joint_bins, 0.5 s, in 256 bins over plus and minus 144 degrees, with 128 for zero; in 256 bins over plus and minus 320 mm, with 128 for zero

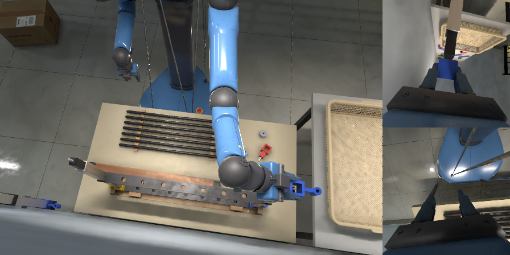R joints -5 -47 135 0 -92 0, 140 -209 737, -7 0 -100, -8 100 1, 54. L joints 7 69 62 -59 -108 52, 690 474 1238, -1 82 -58, -100 -1 1, 40. Torso joints 619. Base. Camera 819 217 2010, -33 -6 -94, -13 99 -2

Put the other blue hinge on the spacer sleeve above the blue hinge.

128 128 128 128 128 128 146 128 125 129 129 129 130 81 128 128 128 128
